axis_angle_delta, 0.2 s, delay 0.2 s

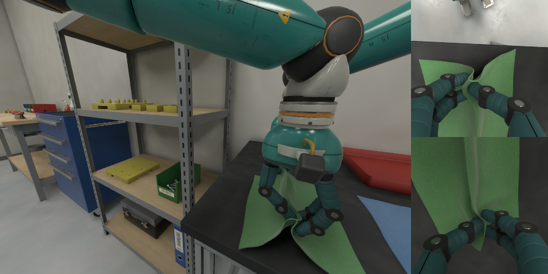R 560 -175 56, 1 1 -100, 44 90 2, 0, tips 0 -3 144, 12 10 147, -12 10 144. L 391 -104 57, 0 0 -100, 41 91 0, 0, tips 0 -7 139, 12 -20 146, -12 -18 146. Base. Head 5 15. Camera 201 8 234, 96 8 -26, 9 -100 0

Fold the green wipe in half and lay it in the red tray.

right position: -0.1 -0.1 4.0; rotation: 0.59 0.81 0.05 0.7; thumb: 0.0 2.0 -1.2; index: 0.0 -2.2 -1.0; middle: 0.0 -1.1 -0.5
left position: 0.2 0.4 4.0; rotation: 0.44 0.89 0.08 0.2; thumb: 0.0 -1.0 -0.6; index: 0.0 1.5 -0.5; middle: 0.0 1.5 -0.6
base: 0.0 0.0 0.0
